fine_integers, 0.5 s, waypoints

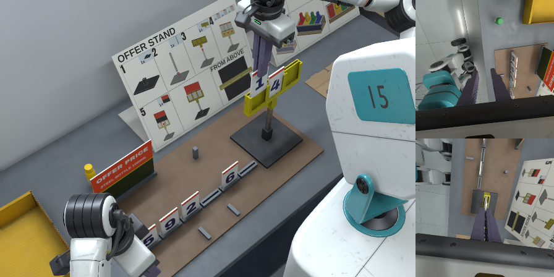R 475 -206 328, 0 0 -100, 100 -9 0, 3. L 330 295 287, -2 -24 -97, 100 -8 0, 30. Base. Camera -25 497 1146, 43 -45 -78, -73 -68 -1
47497,-20637,32769,-23186,-21185,-88,296,33046,29508,28687,21780,20171,-2605,3011,0,0,0

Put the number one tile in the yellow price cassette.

47479,-20617,29428,-23190,-21182,-93,0,33041,29510,28688,21780,20169,-2602,3011,-3,0,0
